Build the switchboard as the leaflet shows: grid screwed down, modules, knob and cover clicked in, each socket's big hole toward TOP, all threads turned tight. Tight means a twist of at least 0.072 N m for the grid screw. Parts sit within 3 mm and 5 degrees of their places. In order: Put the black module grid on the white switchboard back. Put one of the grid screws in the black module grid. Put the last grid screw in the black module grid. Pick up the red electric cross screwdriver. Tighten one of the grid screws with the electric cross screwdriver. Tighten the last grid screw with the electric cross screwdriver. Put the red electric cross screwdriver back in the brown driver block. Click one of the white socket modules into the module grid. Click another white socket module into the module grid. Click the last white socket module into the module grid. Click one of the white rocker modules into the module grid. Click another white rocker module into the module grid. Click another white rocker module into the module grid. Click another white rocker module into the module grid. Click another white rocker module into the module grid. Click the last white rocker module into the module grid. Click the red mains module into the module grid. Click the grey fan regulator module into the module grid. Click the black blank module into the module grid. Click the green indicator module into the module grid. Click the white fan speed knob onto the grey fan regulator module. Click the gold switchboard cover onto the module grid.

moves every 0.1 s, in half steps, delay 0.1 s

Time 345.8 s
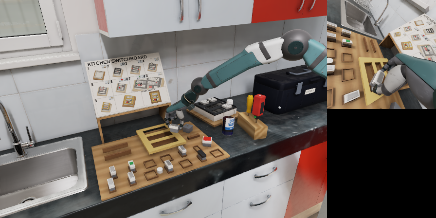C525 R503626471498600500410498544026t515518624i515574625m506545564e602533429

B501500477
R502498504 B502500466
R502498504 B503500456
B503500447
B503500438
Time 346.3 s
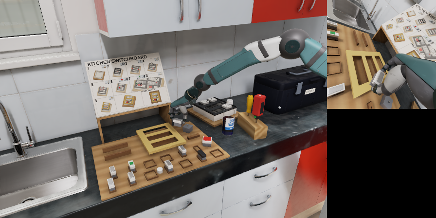C525 R509626487498600500415498552026t515518624i515574625m506545564e604533436

R504500502 B504500431
R501500503500500500500 B504500426
B504500422
B504500419
B505500418
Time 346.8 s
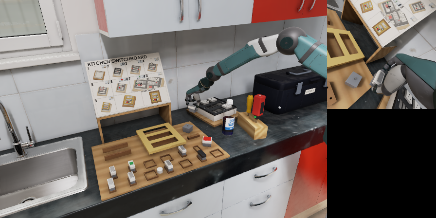C525 R534626528498600501431498572026t515518624i515574625m506545564e613533454

B505500418
B504500420
R502500500 B504500424
B504500429
B504500436
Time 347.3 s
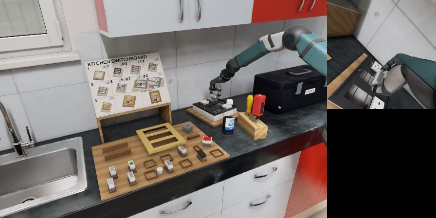C525 R575626565498600501454498589026t515518624i515574625m506545564e628533471

B503500443
R500498498 B502500452
B502500462
B502500473
R498500501 B501500484
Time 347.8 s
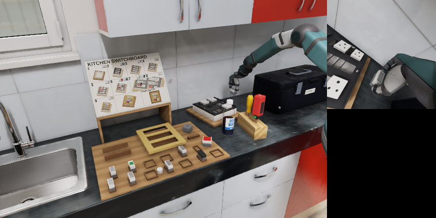C525 R607626582498600501473498596026t515518624i515574625m506545564e641533479

R496500499
hold
hold
hold
hold
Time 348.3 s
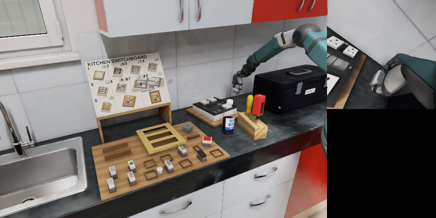C525 R611626584498600501475498597026t515518624i515574625m506545564e643533480

R479500500500496500500
R454500500500494500500
R429500501500490500500
R413498502500488500500
R402500501500486500500t501507499
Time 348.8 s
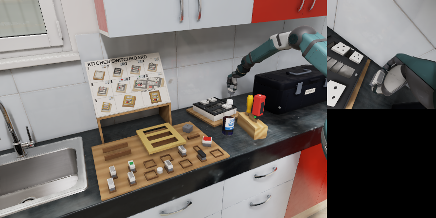C525 R600626584498600501470499595026t515518624i515574625m506545564e639535481

R398500500501486502500
R395500499501486502500
R395498499501486502500
R399498500501486502500
R408500499501488502500
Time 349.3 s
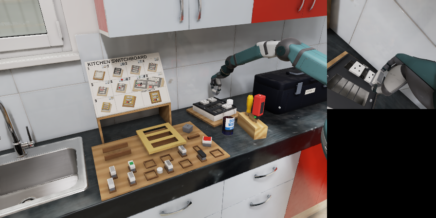C525 R574626584498600501458499591026t516519624i515574625m506545564e628546482

R427500500501492502500
R448500499501494502500
R473500500
R489500499
hold
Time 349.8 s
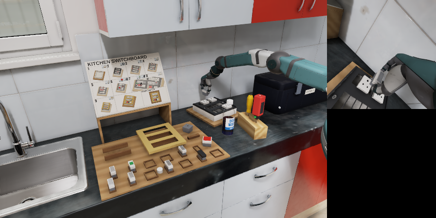C525 R560626584498600501453498588026t516519624i515574625m506545564e621560483

hold
hold
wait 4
R501500502
hold
hold
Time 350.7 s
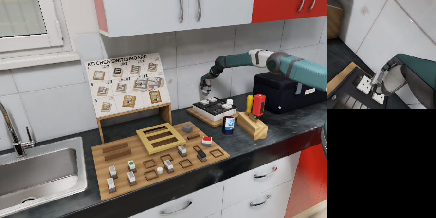C525 R559626584497600501453498588026t516519624i515574625m506545564e621560483

hold
R489510493500496500500
R476524484499494498500
R466538477499492498500
R461544476500492500500
R471542482
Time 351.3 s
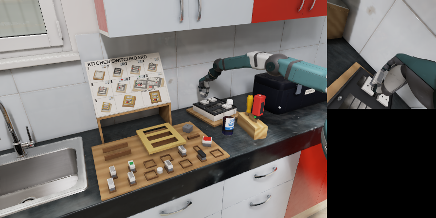C525 R555631581498600501450499587026t516519624i515574625m506545564e619563483

R486536490
R494528495
R498520499
R498518501
R500518500
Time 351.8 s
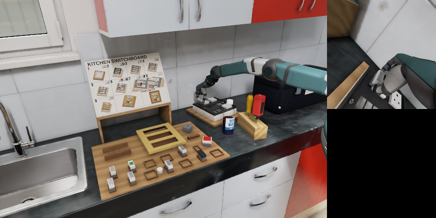C525 R551639579498600501448499586026t516519624i515574625m506545564e616568482

hold
hold
hold
R500500500
Rt500509499i501492499
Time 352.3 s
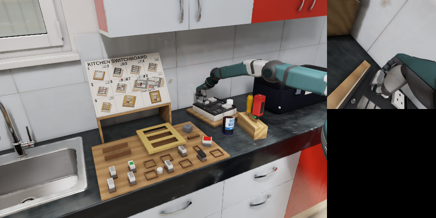C525 R551642579498600501448498586026t516518624i515574625m506545564e616569482

R500502500t500515498i501487498m500499501
R498502499t501519496i502483496m500499500
R498506499m500500499
R500512500t501519496i502482496
R502518501
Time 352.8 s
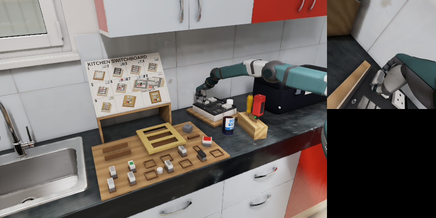C525 R551642578498600501448498586025t516519624i515573625m506544564e616570482

R502520501
R501518502
hold
hold
Rt501515498i502487498
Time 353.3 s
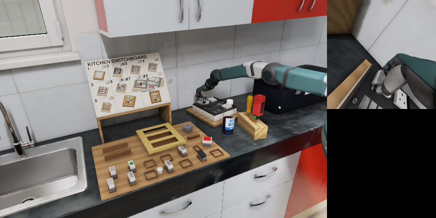C525 R551644579498600501448498586025t515519624i514573625m506545563e616572483

Rt500505499i501496499
Rt500499500i500501500
Rt500497500i500503500
Rt500495500i500505500
Rt500494500i500507500m500499505
Rt499494500m500500506
Rt499494500m500500506
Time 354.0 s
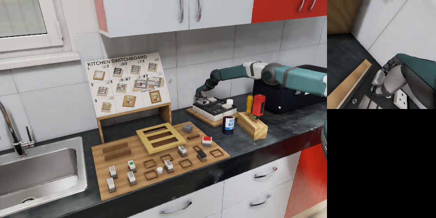C525 R551644579498600501448498586032t516515624i515580625m506544566e616572483

Rm500500506
R502502499t499495501i500500501m500499505
R502496499t499495501
R500480500
R501464498t499500500
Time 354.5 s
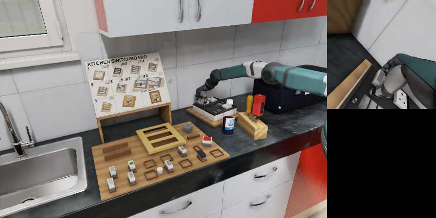C525 R552644579498600500448499586039t515509625i515582626m506543574e616571483

R507462488494498495500t500503500
R513472475487498491500t501504500
R518484469484500490500
R518492469484500490500
R511502482
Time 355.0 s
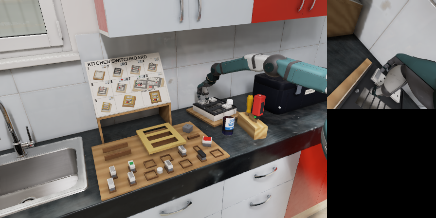C525 R555637573504600492448508585036t515512625i515581626m506543574e617563482

R504512493495500497500
R502522499
R502528499
R501536498
R501542498i501501500
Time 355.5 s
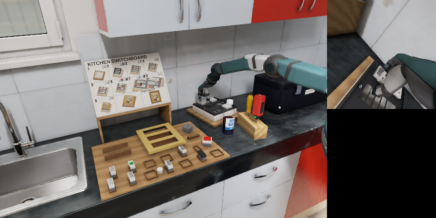C525 R555639572505599491448510585035t515512625i515581625m506543574e617563482

hold
hold
R503530497i501504501
Ri500505501
Ri500506501
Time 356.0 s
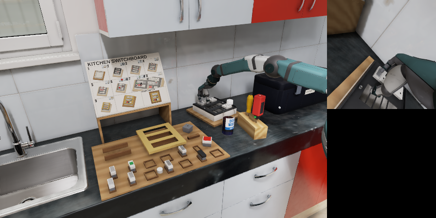C525 R555640572504600492448509585033t515512625i516578625m506543574e617564482

R505526494i500507501
R505508494i500508501
R505484496i500508501
R517456501497502497500
R533430505i500501500
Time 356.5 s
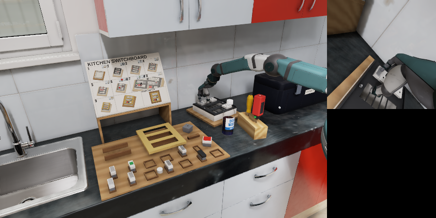C525 R556638572505599490448511585037t515512625i515585626m506543574e617562482

R561426506502506499500i500497500
R581436513502508499500i500496500
R591440516502510499500
R593440515502510499500
R594440513504510499500
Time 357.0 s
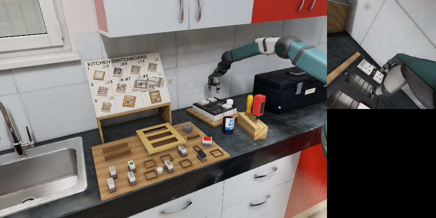C525 R574620575505600492454509588035t516512625i515582626m506543574e625543480

R595442509504510499500
R597444502503510497500
R597444495501510498500
R599448488503510497500
R599450482504510499500
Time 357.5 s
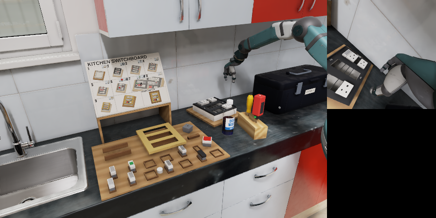C525 R598605576505600495463507593035t516512625i515582626m506543574e638526474

R599452474503510497500
R597454468503510497500
R596458464503510497500
R596460460501510498500
R594464452501510498500
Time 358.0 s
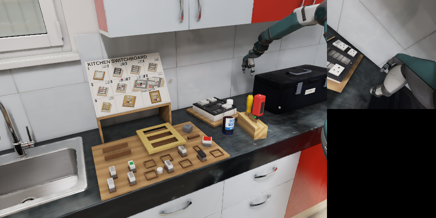C525 R623593568506600499471503596035t516512625i515582626m506543574e649511462

R592468446503510497500
R590470439503510497500
R586474434501512498500
R583478429501512498500
R581482425501510498500
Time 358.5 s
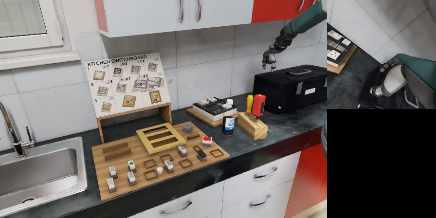C525 R646585552507600501481500598035t516512625i515582626m506543574e658500445

R578484426503510495500
R573486431501512498500
R560488444501510498500
R545492461499506498500
R525496480499504498500
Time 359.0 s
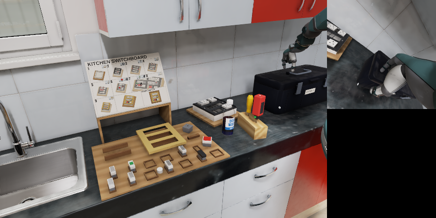C525 R664582535510599503490498600035t516512625i515582626m506543574e662494425

hold
hold
hold
hold
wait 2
B500500502
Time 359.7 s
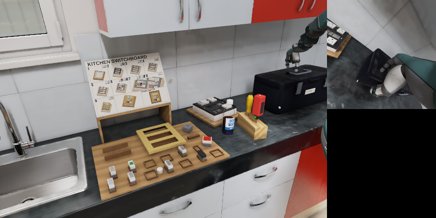C525 R666581534510599503492498600035t516512625i515582626m506543574e662493423

B499500509
B499500520
B498500532
R498500501 B498500543
B497500552
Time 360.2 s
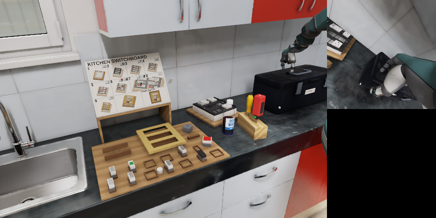C525 R657581533510599503485498599035t516512625i515582626m506543574e662493422

B497500560
B497500567
R498500498 B496500573
B496500577
B496500581
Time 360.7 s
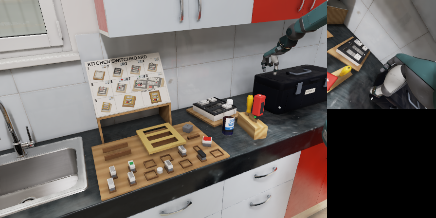C525 R629581524509599506462498592035t516512625i515582626m506543574e659493418

B496500582
B495500582
B495500580
B496500577
B496500573
